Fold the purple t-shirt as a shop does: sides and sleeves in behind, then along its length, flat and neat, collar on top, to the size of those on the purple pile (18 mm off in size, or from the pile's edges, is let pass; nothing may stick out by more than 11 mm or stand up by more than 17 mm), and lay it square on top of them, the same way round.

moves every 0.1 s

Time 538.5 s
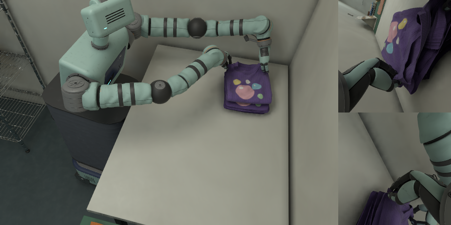C551 R571735507543590501532484593001t513534603i518546604m503549605e491701436 L614733502537593506510489599000t514465603i518452605m504453604e532700535

R498498501502499498500 L497498502503501499500
L496497501502500499500
L496498501
hold
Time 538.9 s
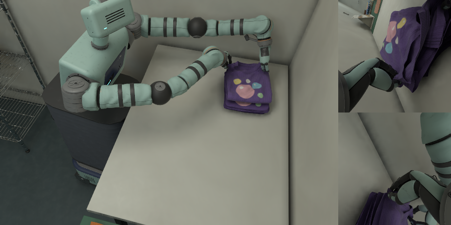C551 R571735508544590503531481593001t513534603i518547604m503549605e491701436 L615733503538592509511486598000t514465603i518452605m504453604e532698534

hold
hold
hold
R497500500501500499500 L495500500502501500500
R496502501502500499500 L495502499503501500500
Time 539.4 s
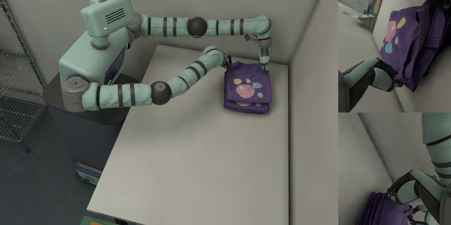C551 R571735508544590503531481593001t513534603i518547604m503549605e491702435 L615733503538592509511486598000t514465603i518452605m504453604e532697533

R497502500502500498500 L495502499503501500500e498488486
R497502500502500498500 L495502499503501500500e497484483
R497500501502500498500t500505499i500497499m500498499 L494500500503501499500t500496499i500505498m500499500e499492489
R498499501502500499500t500498501i500501500m501500500 L494499500503501499500t499503501i500500499m500497501e500503499
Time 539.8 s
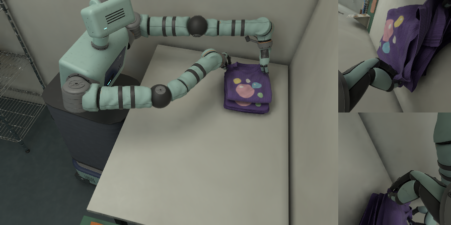C551 R571736508547588506531477592002t513534603i518547604m503549605e491704434 L615735502538592513513481597000t514465603i518452605m504453604e532692528

R498498502502500499500t500494502i500505501m500502501 Lt499507501i500496500m500496501e501507503
R498499502502500499500t500493502i500506501m500503501 L494499502502500500500t499508502i500496501
R499498501503500499500t500493501 L495497502503500499500i500496501
R499497501503500498500t500496500m500502500 L495497501503501499500t500505501i500495501m500497501e499498496
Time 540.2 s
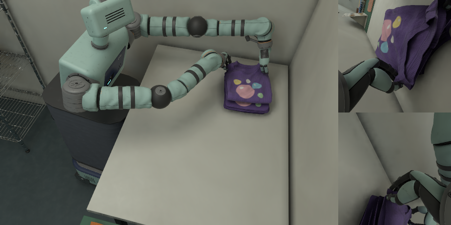C551 R571736509548587509530474592012t513527605i518552605m503552606e491705433 L615735503538591516513477597011t513473605i518448605m504449605e532694529

R498497501502499498500t500496500i500503500m500503500 L494498502503501500500t500503500i500497500m500497500
R498497502502499499500t500499500i500501500m500501500 L494497503503500500500t500501500i500499500
R499497502502500499500t500496500i500505500m500504500 L495498504503500499500t500503500i500498500m500496500
R499498502502500499500t500498500i500502500m500502500 L495498504t500502500i500499500m500498500
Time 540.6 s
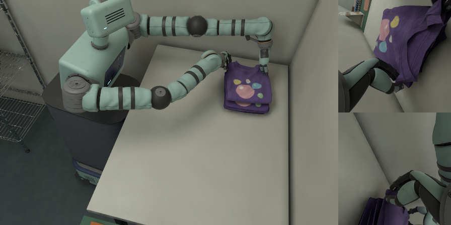C551 R571736511549586512529470591018t513524605i518555605m503555606e491706434 L615734504539590520514473595017t512476605i518445606m504446605e532692528

R499498502503500498500t500494500i500506500m500506500 L495498504502500499500t500505500i500495500m500495500
R499497503503500498500t500498500i500501500m500502500 L495498504503500499500t500502500i500499500m500499500e500499498
R499497503502500499500t500496500i500504500m500504500 L495498504503501499500t500504500i500497500m500497500e498493492
R499498503503500499500t500499500i500501500m500501500 L494497504503500500500t500501500i500499500e497492491
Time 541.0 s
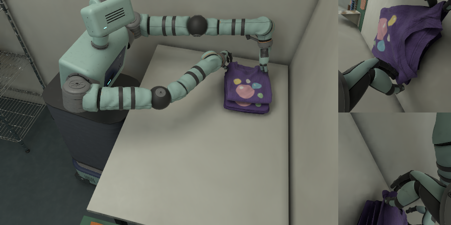C551 R572735512551585515529467590026t513520605i518559605m503559606e491707435 L615734506540589523514470594024t512479605i518442606m503442605e531691527

R499499504503499498500t500498500i500502500m500502500 L494498505504500500500t500502500i500498500m500498500e500499497
R499498505503499498500e499500506 L496498505504500499500e501507505
R500498506503500498500i500501500e499498506 L497498507504500499500m500499500e501511510
R499498505503500498500t500499500i500501500m500501500e499500507 L495498507504500499500t501501500i500499500m500499500e502511510
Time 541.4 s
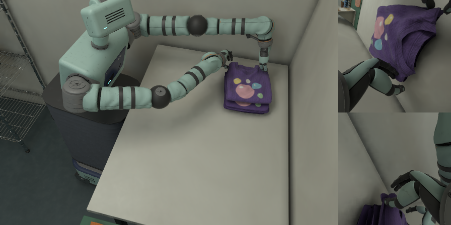C551 R573735515553583520527462588030t513518605i518561605m503561606e491708436 L615734509540587528514464592028t512481605i518440606m503440605e532692528

R499498504503500499500e499502506 L495499505503500499500e501506504
R498497503503500499500e499501505 L495498505503500499500t500501500e501499498
R497497503502500499500e500501504 L495497504503500499500e500499497
R498494502502500498500e500499503 L495495503502500499500
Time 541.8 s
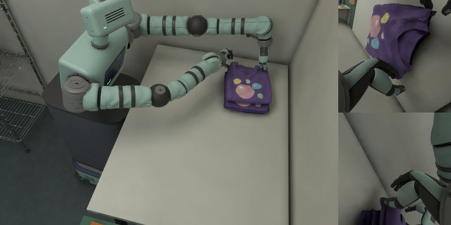C551 R574735517554581523526458587031t512518605i518561606m503561606e490708438 L616734511541585532514460590029t513482605i518439606m503440605e532692529

R497491501e502497501 L495493503502500499500
R497488501e501494501 L495490503
R496486501501499500500e501492501 L495488501
R496485500t500499500i500501500 L495487500500501499500t500501500m500499500
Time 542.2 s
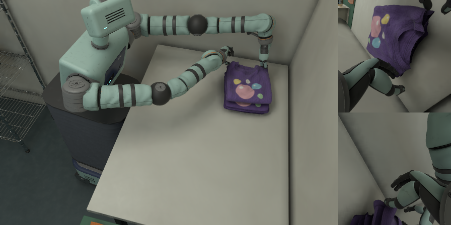C551 R574732518555580524526457586031t512518605i518561606m503561606e491704438 L616731512542585533513458590029t513482605i518439606m503440605e532691530

R495486498499500501500 L494487499499501499500
R495486496498500501500 L494487498497500499500i500499500
R495486494497500502500 L494488496496500499500
R494486492497500502500m500501500 L494488494496500499500t500501500m500499500
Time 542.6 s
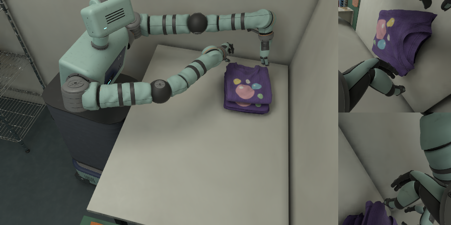C551 R573726517553582523526459588032t512517605i518562606m503561606e491700436 L616726511543585530514461591031t513482605i518439606m503439605e532691532

R493486488497499502500 L493487491496500499500
R492486486497499502500t500499500 L492487488496501499500t500501500i500499500m500499500
R492486485497500502500 L492487487496501500500
R492487486498500502500 L493487488496500500500t500501500
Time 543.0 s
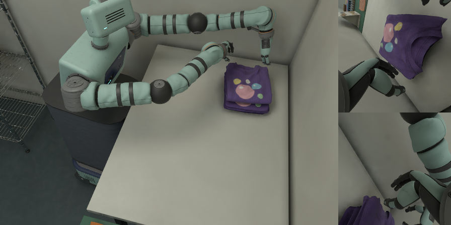C551 R571721511550584519527464589033t512516605i518562606m503562606e492694430 L614721506544586524514467593033t512483605i518438606m503438605e532691532

R493490491 L494491493
L495496498
R498498500499500500500
R498499500
